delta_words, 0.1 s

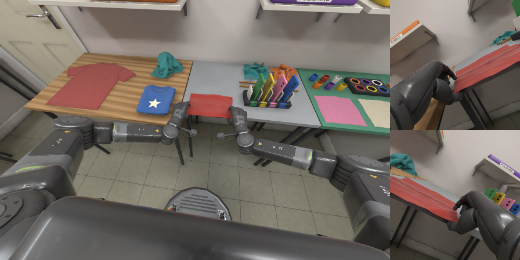R 178 549 446, -11 71 70, 10 -69 72, 21, tips 15 21 125, 15 71 126, 7 43 75, -10 41 66, -21 39 59. L -40 550 476, 27 71 65, -10 69 -72, 22, tips 15 -20 124, 15 -72 125, 6 -44 74, -10 -40 66, -21 -39 60. Base. Head 8 54. Camera 556, -1 85 53, 100 1 0

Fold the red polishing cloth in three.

R up 5 near 3 tipaway 1 close 1t500498500i500495500m499500499r500500500l500500500 L up 5 near 3 tipaway 1 close 5t500496500i500504500m500500499r500500500l500500500 B500500500 E500500
